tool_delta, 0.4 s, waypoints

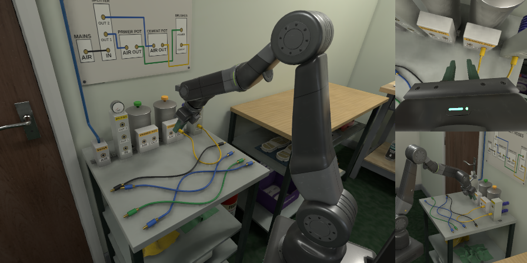R -62 441 824, -42 86 28, 55 0 83, 27. Camera 1398, 2 48 88, 100 -4 0

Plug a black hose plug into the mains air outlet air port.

R507402500525497456508
